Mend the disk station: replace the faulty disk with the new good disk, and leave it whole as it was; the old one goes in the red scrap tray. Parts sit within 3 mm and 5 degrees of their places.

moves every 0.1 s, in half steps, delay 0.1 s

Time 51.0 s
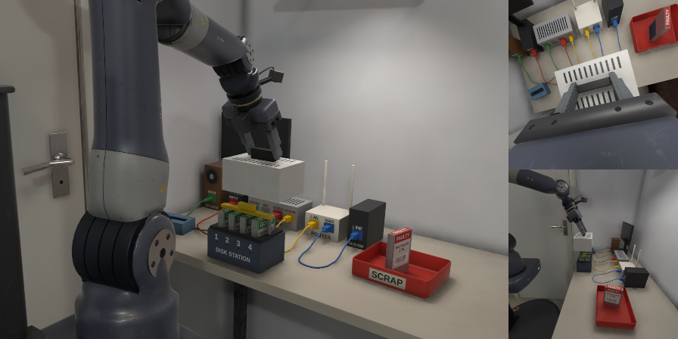C513 R500551510531587539579499439059e454472412

R465526528
R483522511
R497516502
R502508499
hold
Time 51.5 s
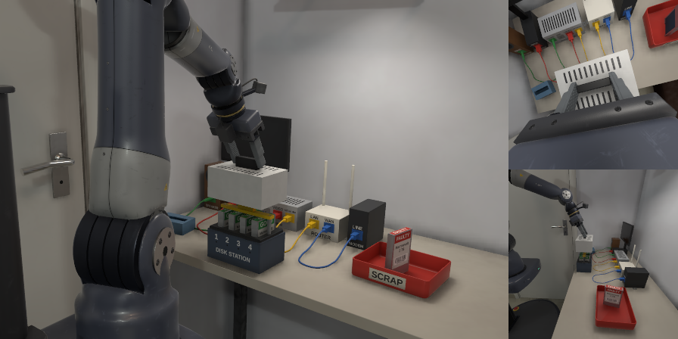C513 R495557514530587539579500439059e455473416

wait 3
R501512497
R501526497
R502532499
R502532499
R501532497
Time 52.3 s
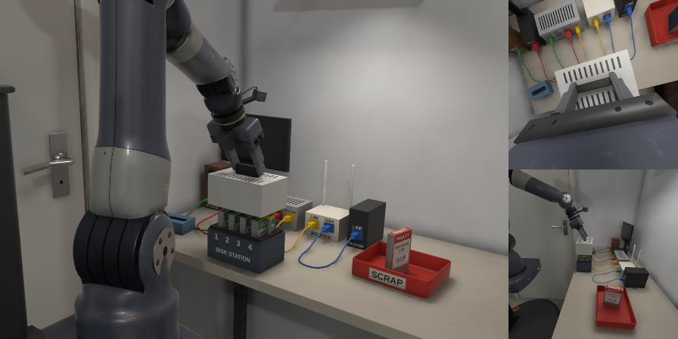C513 R495561514530587539579500439059e456473418

R499532498
R499532498
R501532497
R501530497
R502526499
